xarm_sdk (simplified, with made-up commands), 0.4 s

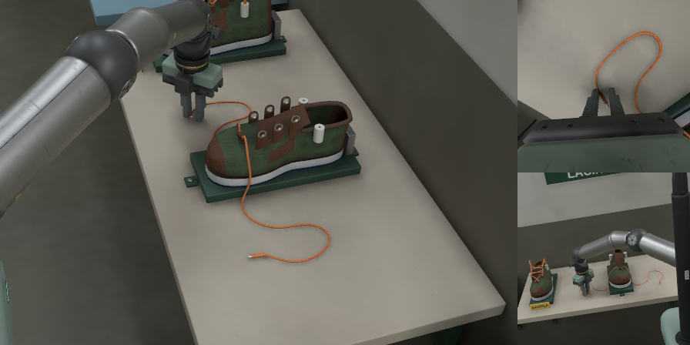R 530 527 15, 2 2 -100, 72 -69 0, 18. Camera 235 -607 932, 27 68 -68, 95 -32 5
arm.set_servo_cartesian([529.8, 527.1, 15.2, -180.0, -1.3, 46.0])
arm.set_gripper_position(140)

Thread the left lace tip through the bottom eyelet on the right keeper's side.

arm.set_servo_cartesian([530.5, 528.0, 16.1, -180.1, -1.3, 46.1])
